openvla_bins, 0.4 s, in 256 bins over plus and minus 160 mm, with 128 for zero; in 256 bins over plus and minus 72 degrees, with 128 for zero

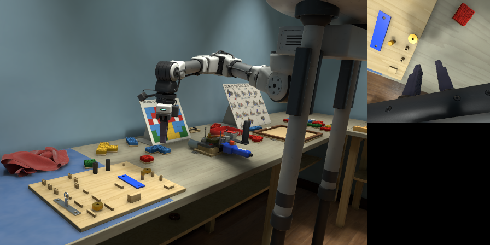R -69 52 1034, -7 98 21, 5 -20 98, 27. Base. Camera 397, 7 -98 -20

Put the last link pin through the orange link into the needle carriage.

95 148 76 128 128 128 62 128 128 128
